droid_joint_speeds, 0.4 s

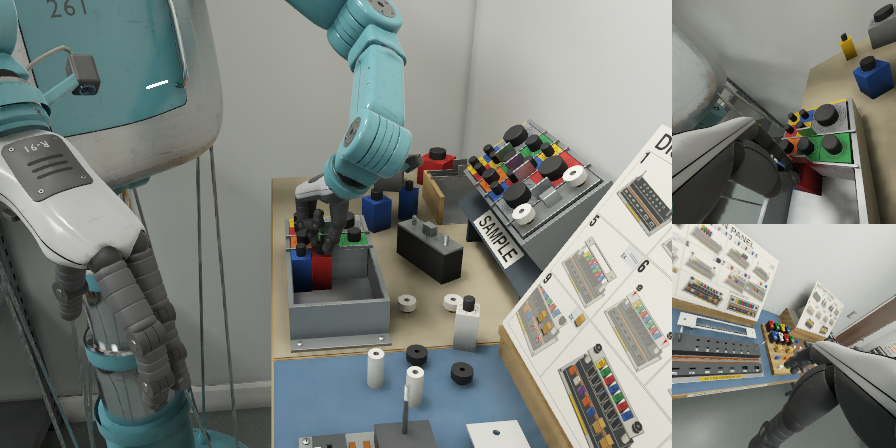R joints 31 26 -17 109 23 -93 23, 508 -253 272, 0 0 -100, 100 0 0, 96, tips 15 -12 123, 21 106 124, 4 106 125. L joints 51 28 -82 80 87 -99 -130, 303 179 82, -5 1 -100, 100 -4 -5, 2, tips 16 -34 124, 16 -59 125, 7 -45 64. Torso joints 503. Base. Camera 814 -390 512, -57 68 -46, 77 64 -1

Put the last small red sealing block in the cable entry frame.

[0.00, 0.00, 0.00, 0.00, 0.00, 0.00, 0.00, 0.00, 0.000, 0.000, 0.000, 0.000, 0.000, 0.000, 0.000, 0.000, 0.000, -0.01, -0.01, 0.00, -0.01, -0.01, 0.01, -0.01, 0.96, -0.004, 0.041, 0.012, -0.008, -0.040, 0.012, 0.000, 0.000, 0.000, 0.000, 0.000, 0.000, 0.000]
